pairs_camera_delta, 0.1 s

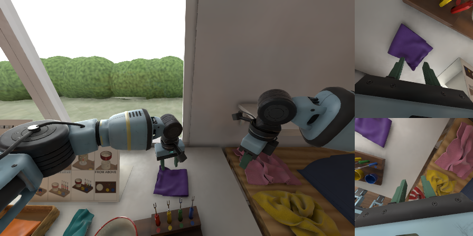R 236 145 402, 0 83 55, 77 -36 53, 37. L -35 208 520, -4 86 51, -95 13 -30, 48. Base. Head 0 29. Camera 575, 0 -88 -48

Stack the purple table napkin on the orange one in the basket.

R: position x=+14 y=+3 z=-10 rotation rx=+0.3 ry=-2.1 rz=-1.4 | L: position x=+28 y=+22 z=+17 rotation rx=-0.2 ry=+6.8 rz=+4.3 | base forward=+0 left=+0 turn_left=+0.0 | head pan=+0.2 tilt=+0.0
